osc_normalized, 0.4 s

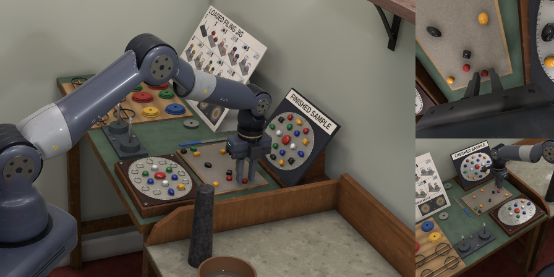R 577 -352 28, 0 0 -100, 72 -69 0, 24. Camera -943 -818 972, 83 32 -47, 39 -92 7

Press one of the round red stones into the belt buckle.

[-0.001, 0.000, -0.009, 0.001, 0.003, 0.000, 1.00]
